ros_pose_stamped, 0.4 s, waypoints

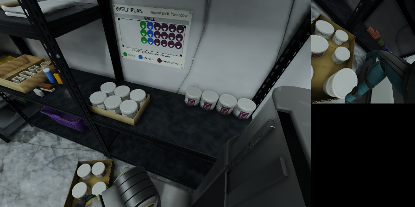R 368 80 250, -3 3 -100, -13 -99 -3, 81, tips 13 -24 96, 18 102 96, 3 103 97. Base. Head -69 45. Camera -32 83 1182, 25 -66 -71, -94 -35 0
pose: {position: {x: 0.3683, y: 0.0804, z: 0.2498}, orientation: {x: -0.998, y: 0.065, z: 0.016, w: 0.015}}
gripper: {position: 0.0806}
thumb: {thumb_x: 0.0126, thumb_y: -0.0238, thumb_z: 0.0957}
index: {index_x: 0.0182, index_y: 0.1025, index_z: 0.0956}
middle: {middle_x: 0.0033, middle_y: 0.1030, middle_z: 0.0972}
base: {forward: 0.0000, left: 0.0000, turn_left: 0.000}
head: {pan: -1.212, tilt: 0.785}

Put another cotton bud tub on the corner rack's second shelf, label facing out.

pose: {position: {x: 0.3575, y: 0.1009, z: 0.2273}, orientation: {x: -0.996, y: 0.088, z: 0.002, w: 0.001}}
thumb: {thumb_x: 0.0126, thumb_y: -0.0236, thumb_z: 0.0958}
index: {index_x: 0.0182, index_y: 0.1032, index_z: 0.0952}
middle: {middle_x: 0.0033, middle_y: 0.1030, middle_z: 0.0971}
head: {pan: -1.210, tilt: 0.786}
